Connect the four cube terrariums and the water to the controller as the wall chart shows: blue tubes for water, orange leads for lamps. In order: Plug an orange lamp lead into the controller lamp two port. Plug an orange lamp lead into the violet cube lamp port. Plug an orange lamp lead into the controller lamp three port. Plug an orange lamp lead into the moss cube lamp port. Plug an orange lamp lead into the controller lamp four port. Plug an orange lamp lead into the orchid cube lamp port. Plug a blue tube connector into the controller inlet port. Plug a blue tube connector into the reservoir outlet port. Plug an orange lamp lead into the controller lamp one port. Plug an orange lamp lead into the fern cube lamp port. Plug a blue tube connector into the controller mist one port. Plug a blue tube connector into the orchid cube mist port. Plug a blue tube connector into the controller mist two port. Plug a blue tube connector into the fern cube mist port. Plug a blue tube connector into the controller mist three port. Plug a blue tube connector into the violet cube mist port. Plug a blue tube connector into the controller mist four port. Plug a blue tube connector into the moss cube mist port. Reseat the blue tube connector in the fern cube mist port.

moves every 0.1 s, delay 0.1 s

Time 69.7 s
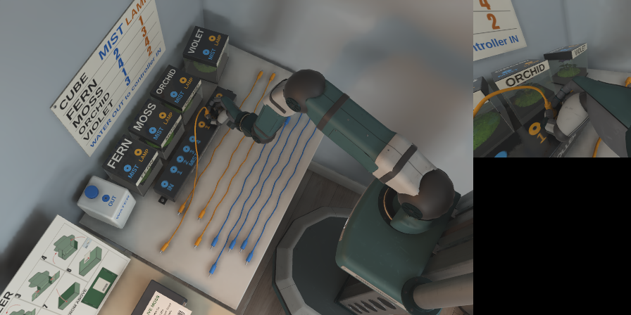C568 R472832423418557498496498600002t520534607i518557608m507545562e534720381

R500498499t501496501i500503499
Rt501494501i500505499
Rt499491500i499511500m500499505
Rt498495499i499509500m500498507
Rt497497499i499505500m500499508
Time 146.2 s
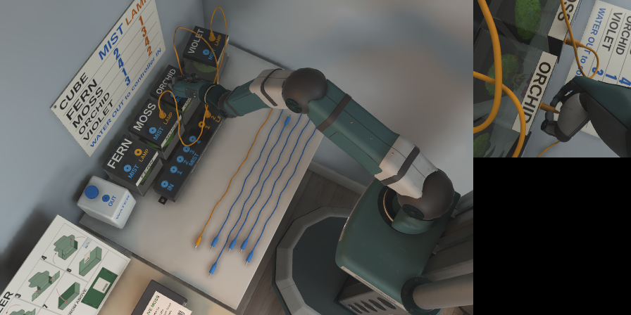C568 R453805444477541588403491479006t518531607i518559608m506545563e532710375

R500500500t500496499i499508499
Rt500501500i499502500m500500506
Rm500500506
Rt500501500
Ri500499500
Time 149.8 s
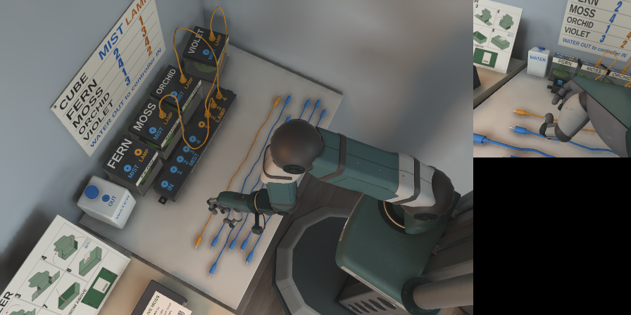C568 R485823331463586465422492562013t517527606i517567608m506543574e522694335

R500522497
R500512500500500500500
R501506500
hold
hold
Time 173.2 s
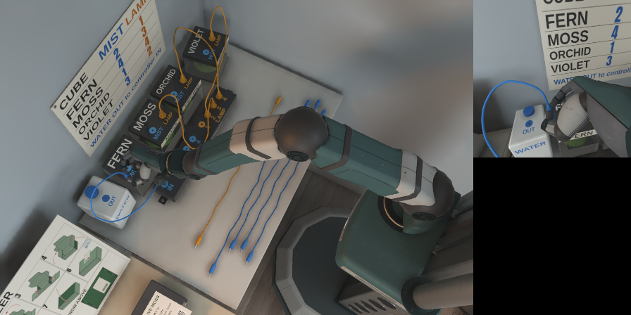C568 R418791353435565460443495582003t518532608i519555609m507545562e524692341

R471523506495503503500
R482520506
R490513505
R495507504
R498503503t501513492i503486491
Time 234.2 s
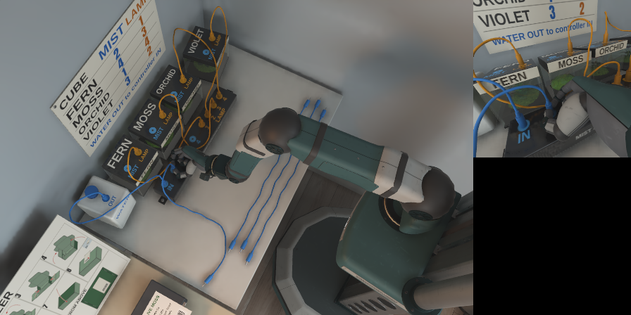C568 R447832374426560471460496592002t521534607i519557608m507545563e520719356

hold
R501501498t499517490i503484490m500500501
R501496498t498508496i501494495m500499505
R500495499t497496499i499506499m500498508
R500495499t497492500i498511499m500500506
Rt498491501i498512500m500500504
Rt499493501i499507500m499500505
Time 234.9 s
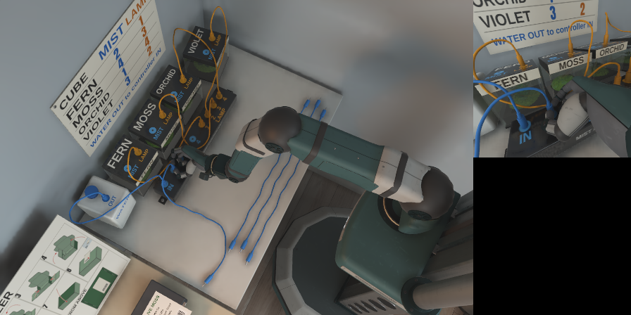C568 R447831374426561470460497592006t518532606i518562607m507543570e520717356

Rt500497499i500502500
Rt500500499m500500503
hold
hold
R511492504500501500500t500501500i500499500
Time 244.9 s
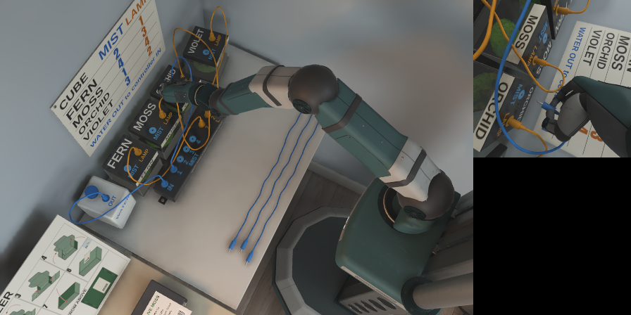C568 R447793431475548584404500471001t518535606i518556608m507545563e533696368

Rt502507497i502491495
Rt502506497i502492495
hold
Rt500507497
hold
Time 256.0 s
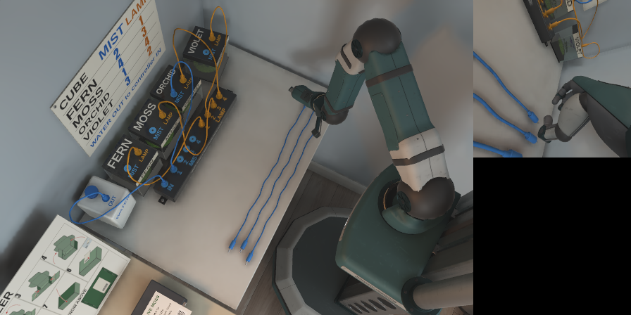C568 R555831439525587542420494560017t517523606i517567608m506543574e569697398

R504503498498500499500t500502499i501496499m500500499
R503502499t500502500i500499500m500500501
R502502500499500499500t500502499i500497499m500500499
Rt500501500i499501500m500500501
Ri500501500
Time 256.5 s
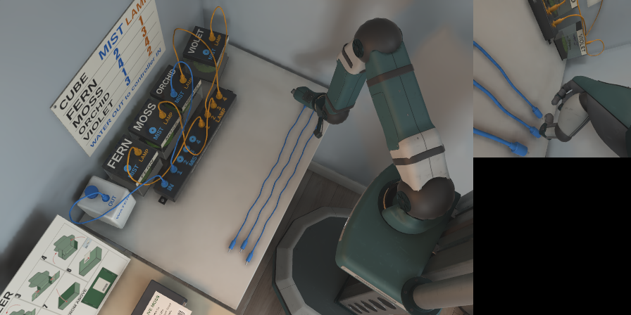C568 R557833438527588539420498560012t517527606i517565607m506543574e570697399

hold
Rt500500501
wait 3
R500502500502498499500t501502499i500499500
R501504501504496497500t501504498i501496499m500500498
R501505503507494495500t500502499i500499499m500500499
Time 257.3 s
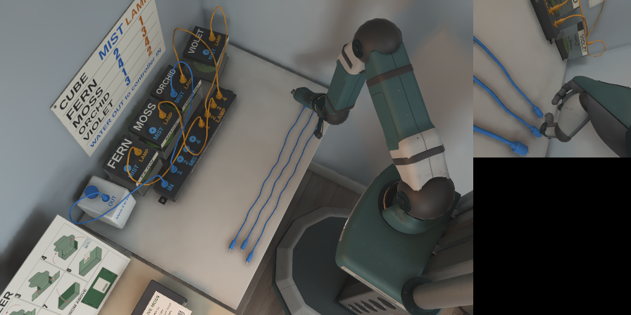C568 R557834438527587541419498559011t517528606i518566607m506543574e570698399

R501507504508492494500t500504499i500496499m500500498
R501511503509492494500t500499500i500499500m500500501
R501515502508493494500t500502500i500497500m500500499
R500516501505496496500t500498501i500502501m500500502
R500514501502498498500
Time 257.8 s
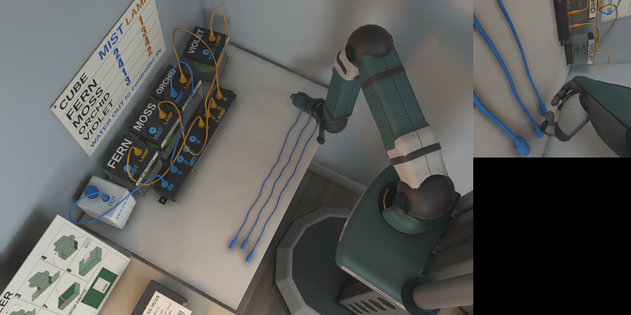C568 R558839440529578556412499548006t517531605i518562607m506543573e568707402

R500511500
R500507500
R500504500
R500502500
hold
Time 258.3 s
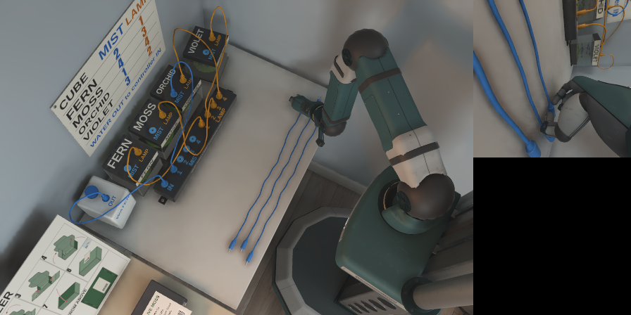C568 R558843440530577557412499547009t517530606i518565607m506543575e568712403

Rt501499501
Rt501504501i500495501
Ri500495500
Ri500495500
Rt501503500i501495500
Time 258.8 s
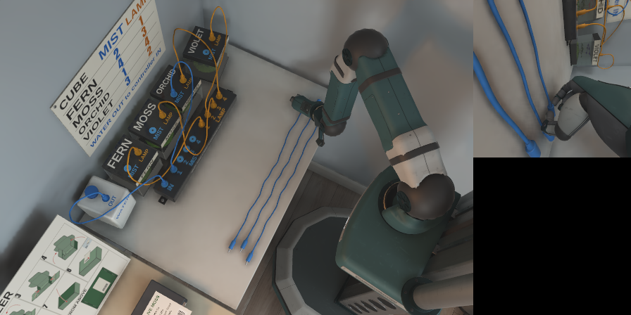C568 R558843440530577557412499547004t517533607i518561608m506543575e568712403

Ri501495500
Ri501495500
Rt501503497i501495497m500500498
Rt502510494i502489494m500500497
R500502499500500500500t502515491i503485491m500500497
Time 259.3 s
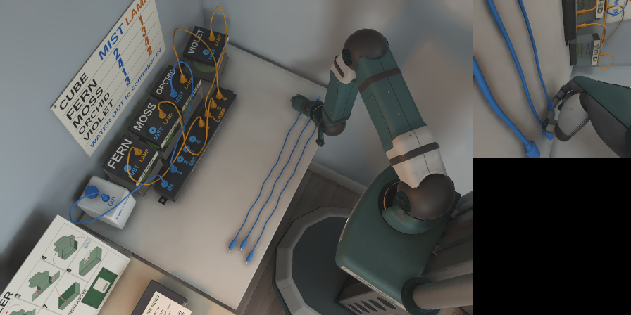C568 R557843441530577557412499547002t517534606i519558608m506543574e568712403

Rm500500497
Rm500500497
Rt502516491i503485491m500500497
Rm500500497
hold
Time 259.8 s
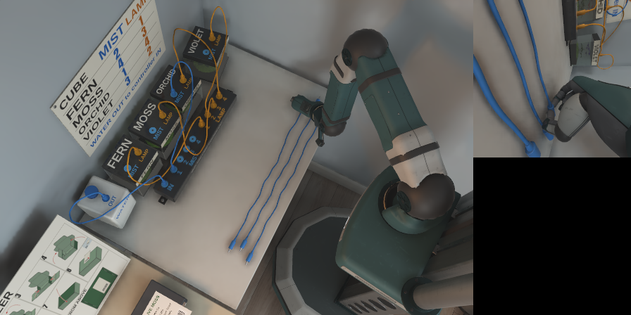C568 R557843441529577557412499547001t517534606i519558608m506543569e568712403

Rm500500497
hold
Rt502514492i502486492m500500497
R500498499t502512494i502488494m500501497
R500494500t501510495i501490495
R496493502500499500500t501509496i499491495
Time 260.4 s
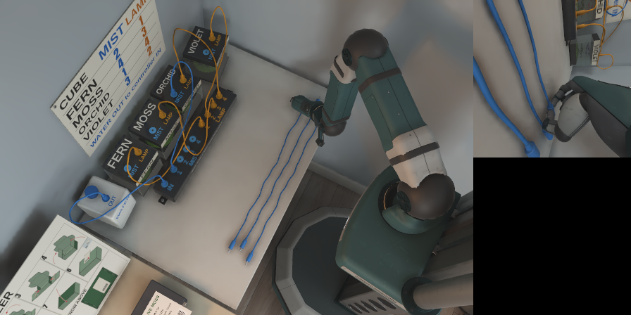C568 R557842441529577557412499547001t517534606i521557608m506544564e568711403

R492495505t501506497i497494496m500501499
R489499506500498500500t501504498i500496497
R489502506500498500500t501503498i501497498m500500501
R492505504m500499502
R496507502m500499503
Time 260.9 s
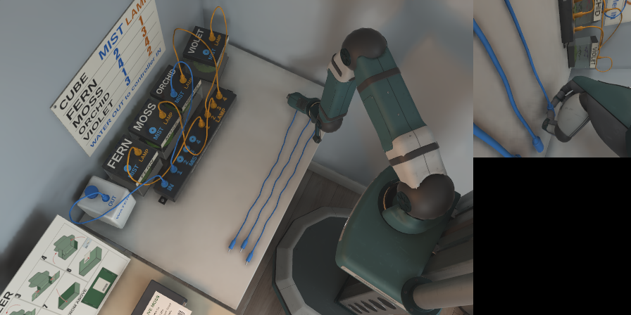C568 R553841443528577558411499545002t517534607i518557608m506545563e566710402

R498508500
R499506500m500500502
R499506500
R500507500
Rt501504499
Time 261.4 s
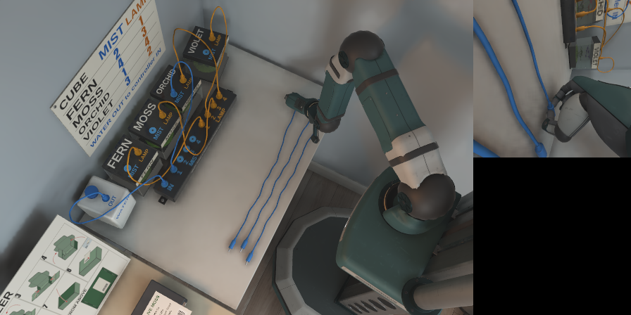C568 R552843443527577558411498545002t517534606i519557607m506544566e565712402

Ri500495499m500500499
Rt501505498m500501498
Ri501494498m500500497
Rm500501498
hold
R500504500t502507497i501493497
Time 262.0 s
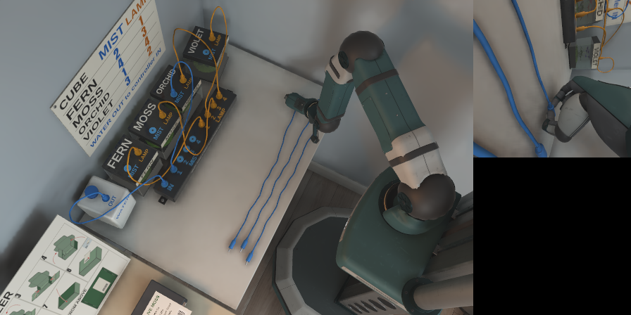C568 R552843443527577558411498545002t517533606i518557607m506545564e565712402

R500493499t502512494i502489494m500500501
R499479498500500500500t503516491i503485491
R495462495499502504500t502515492i503487492m500500499
R489454489498503508500t501510495i502490495
R481455483496505512500t501509496i502492496
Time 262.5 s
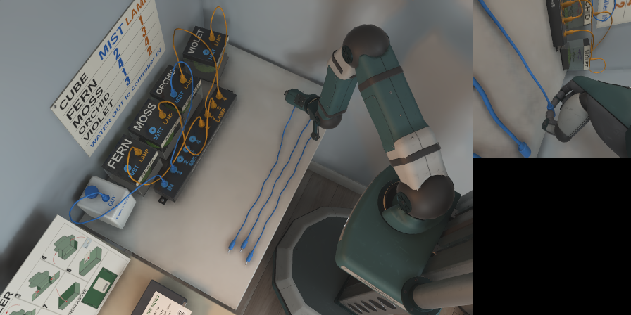C568 R550832441525579556411496546002t517534607i518557608m506545563e565704399

R476460478494506516500t501510495i502491495
R473463476493507518500t501512494i502489494
R471465474492506518500t502513493i502488493
R469469472491506518500t502515492i502486492
R467474470491505518500t502516490i503485490
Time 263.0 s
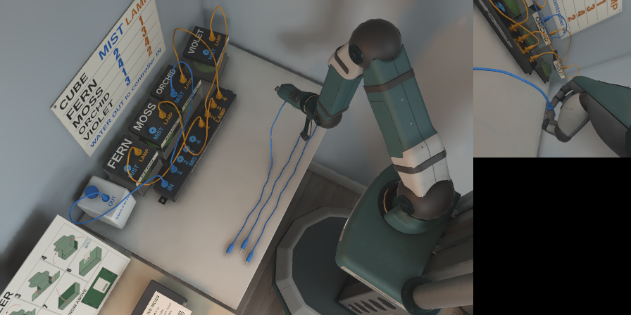C568 R536812428506590544421477557002t517534607i518557608m506545563e563683387

R465481467491504518500
R464487465490503518500
R464490464489503517500
R463491464488502517500
R463492464488502516500
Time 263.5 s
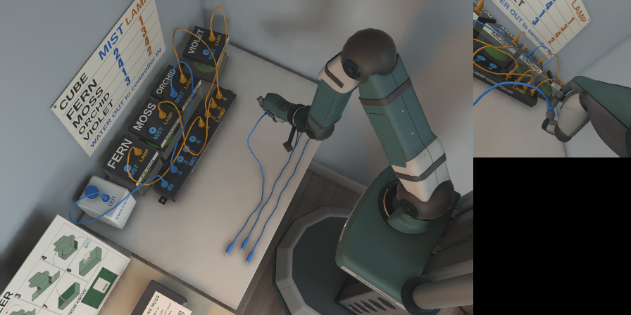C568 R518803410479594526435467568002t517534607i519557608m506545563e556676375

R463493464487501516500
R463493463486501515500
R462493463485501515500
R461494465484502515500
R459498468483502515500
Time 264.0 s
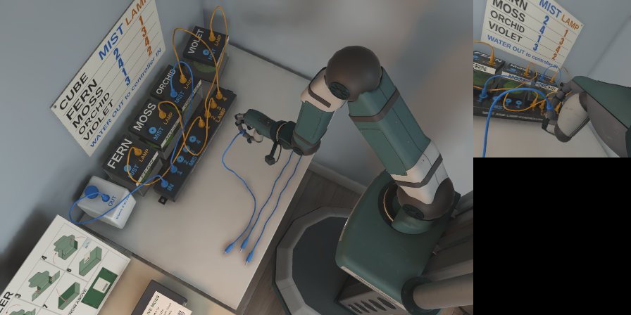C568 R498799390454589504446469578002t517534607i519557608m506545563e548675364

R456506476483503514500
R453515485482505514500
R453521493482506513500
R454525498482507512500
R455527501483507511500
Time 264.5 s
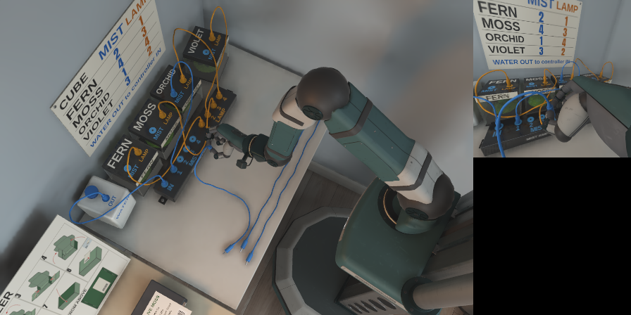C568 R474805380434573482459485590002t517534607i519557608m506545563e536684359

R457529503485506510500
R463530506489505508500
R470529508493503505500
R479524508
R488518506
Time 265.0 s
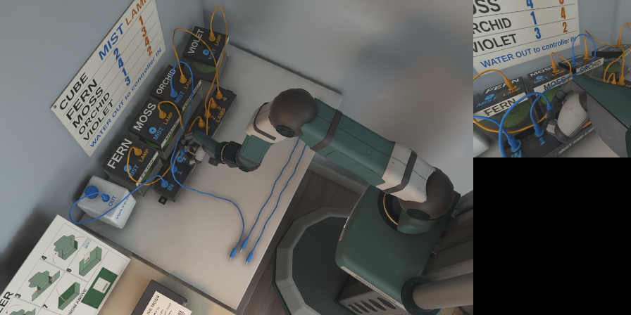C568 R453820381423558474468500595002t517534607i519557608m506545563e525704359

R495510505t502517490
R498504504t502516491i503486491
Rt502511494i502490494
Rt501509496i501492496
hold
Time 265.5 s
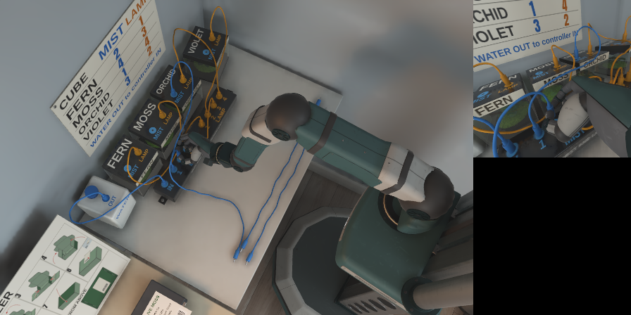C568 R451823382423559474468500595002t517534607i519557608m506545563e523710360

Ri501492496
hold
hold
R500506500501500501500
R501511500502499502500
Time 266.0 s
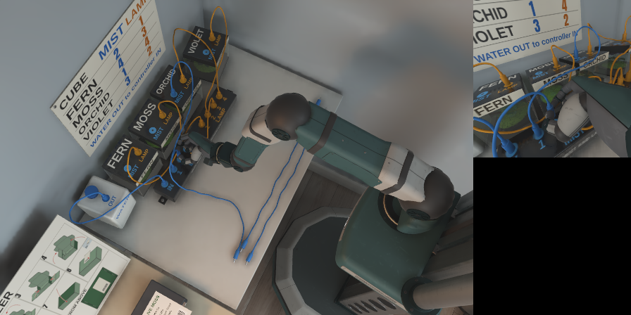C568 R451823383423559474468500595002t517534607i518557608m506545563e523710360

R501510500
R500506500
R500504500500500500500
R500504500
R500504500
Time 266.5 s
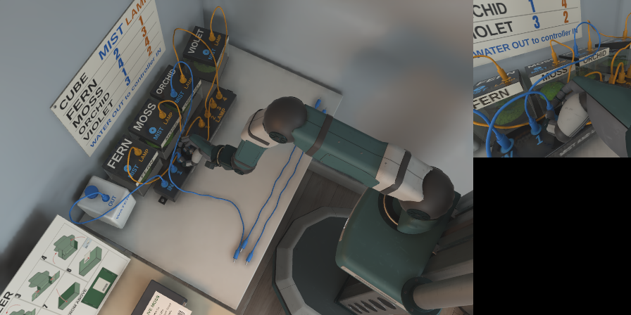C568 R451828383422558475468498595002t517534607i518557609m506545563e522715360

R501505500
Rt502510495i502490495
Rt501512494i502489494
Rt501514493i502488493
Rt501515492i503486492
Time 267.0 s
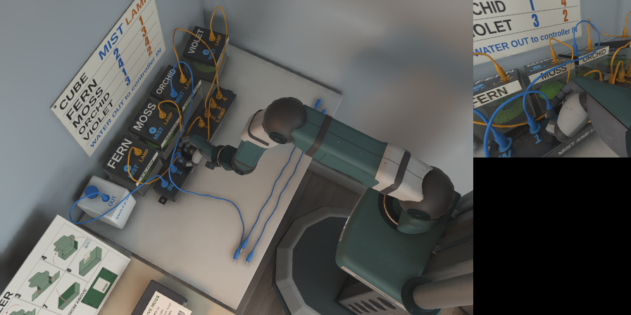C568 R451829383422558475468497595002t518534607i518557608m506545563e522716361

Rt501516491i503485491
Rt502517490i504484490
hold
Ri503484490
Rt502519489i504483489
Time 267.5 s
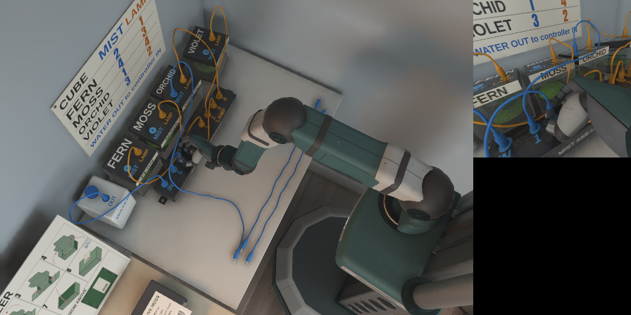C568 R451829383422558475468497595002t518534607i518557609m506545563e522716361

R500504499i504482488
R500506499t502520488
R500508499
R500508499
R500509499
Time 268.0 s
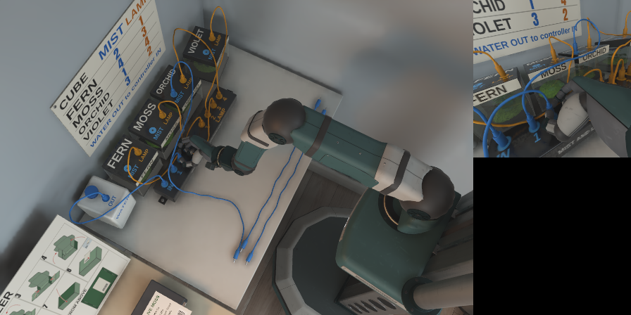C568 R451830383422558475468497595002t519534607i519557609m506545563e522717361

R501509499
R501509499
R501510499
R501511498
hold
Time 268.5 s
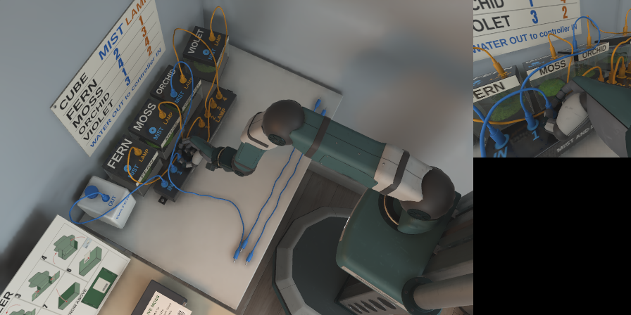C568 R451832383422558475468497595002t521534607i519557608m506545563e522719361

hold
R501508499
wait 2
R500501498t499517490i503484490m500500501
R500495498t497508495i501494495m500499505
R500495499t497496500i499506499m500501507
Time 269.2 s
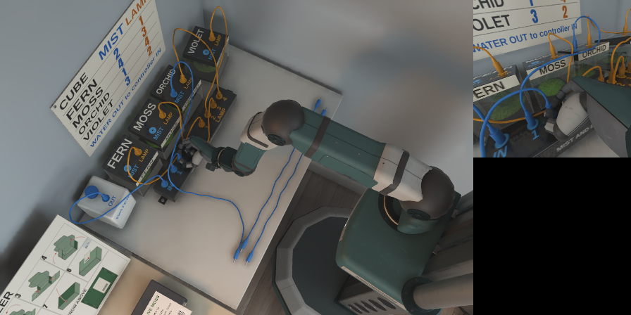C568 R451832383423558475468498595002t521534607i519557609m506545563e522719361

R500495499t497493499i498511499m500499509
Rt499490500i499512500m500499509
Ri499507500m500498505
R500501500t500497500i500502500m500500502
hold
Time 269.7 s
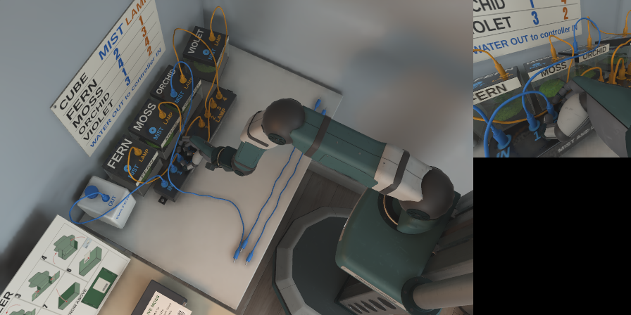C568 R451830382423558475468498595016t517525606i517569608m506543575e522717360

Ri500499500
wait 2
R511492503500501500500t498489503i498512503
R522483506500503500500t498485511i498520515
R533475509500504500500t499479516i499522517
R539471509501505500500t500481514
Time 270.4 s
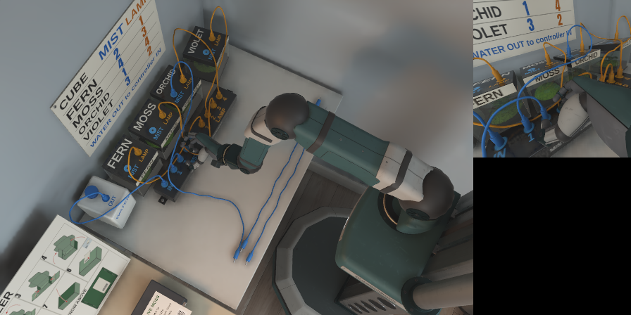C568 R457826384422558477470498595034t516514613i515584618m506544574e523713362

R542468505501505500500t502487508i501505504
R541468497t501495503i500504501
R534472480502498498500t499498500
R525477464504493495500t498499500
R517481454505489494500
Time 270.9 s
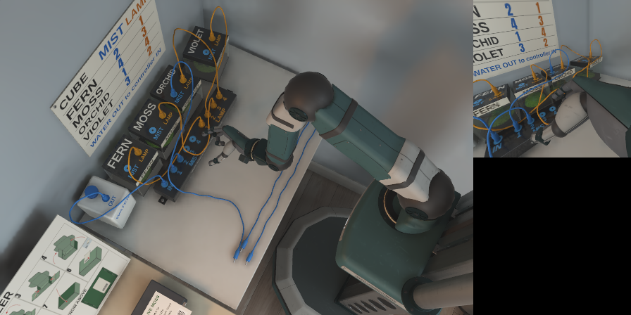C568 R478810382423560481473495596056t516499625i515596626m506544574e531696364

R512484449506486493500
R511487447506485493500
R510491446507484493500
R509498445507482493500
R509504445507482493500
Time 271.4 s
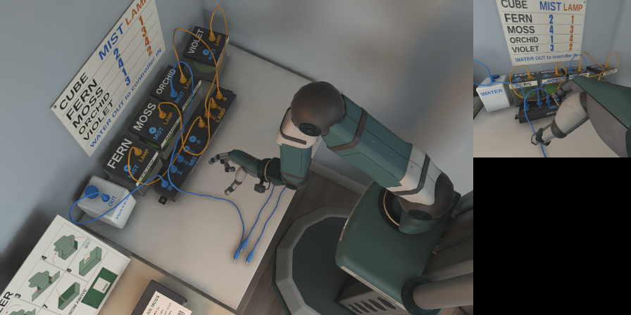C568 R486804356437572472449489585057t515497625i515596626m506544574e532684351

R509511446507481493500
R509516447508481494500
R509521448508481495500
R509525451507482495500
R507531461505485496500
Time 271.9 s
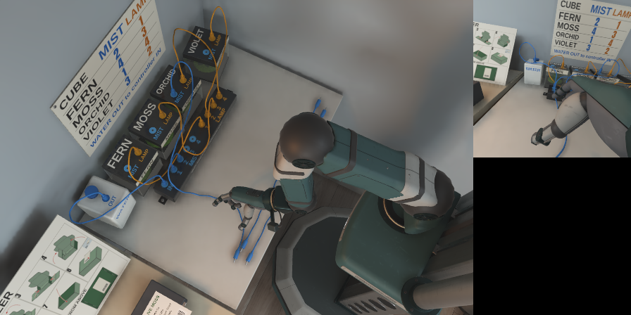C568 R493812330456583465423485562057t515497625i515596626m506544574e527686336

R504534473503490498500
R502530485501495499500
R501521494
R501512498
R501506500
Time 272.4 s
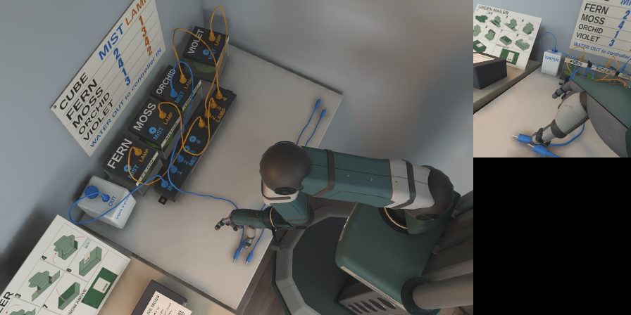C568 R495826320463585464415485551057t515497625i515596626m506544574e519700328

hold
hold
R500500500
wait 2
R498503497501499500500
R496506493501497500500
R494510490500497499500
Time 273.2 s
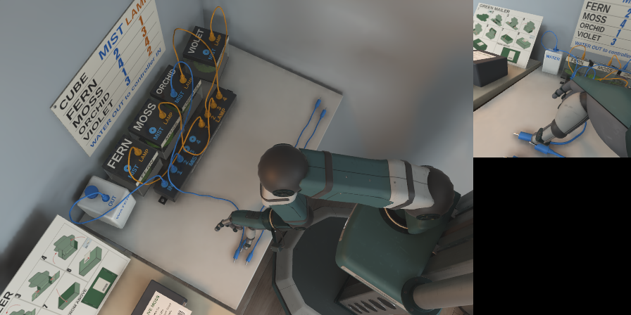C568 R494828319463586464415485550057t515497625i515596626m506544574e518703327

R494513489500497499500
R495516491
R497517495500499500500
R499515498
R500511499
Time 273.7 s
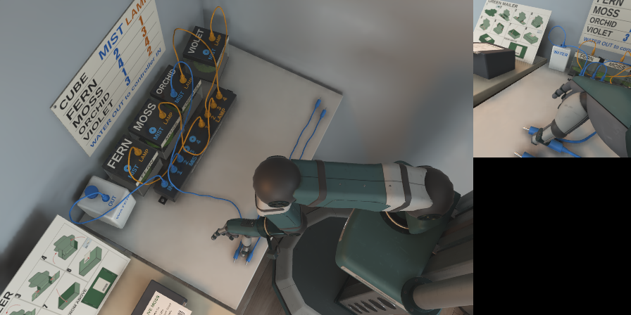C568 R492835315465586462413485547057t515497625i515596626m506544574e516709324

R501507500500500500500
R499504500
R494503502
R488502505500501500500
R484502507
